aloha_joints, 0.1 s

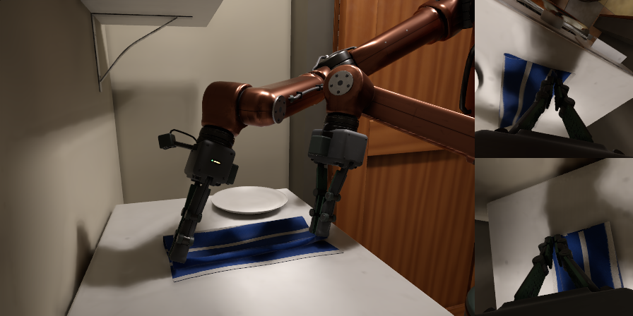R joints 59 21 -58 58 55 -55 41, 791 -63 37, 39 26 -88, 12 -96 -24, 7. L joints 35 -10 -46 82 1 -108 67, 525 -79 39, 26 14 -96, -20 97 9, 6. Torso joints 516. Camera 800 416 290, -22 -95 -21, -97 23 -2
[0.603, -0.175, -0.808, 1.436, 0.020, -1.883, 1.168, 0.04, 1.035, 0.370, -1.011, 1.012, 0.967, -0.960, 0.712, 0.05, 0.516]

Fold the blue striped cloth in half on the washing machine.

[0.568, -0.130, -0.798, 1.510, 0.017, -1.904, 1.141, 0.26, 1.058, 0.333, -1.040, 0.989, 0.962, -0.952, 0.744, 0.26, 0.516]
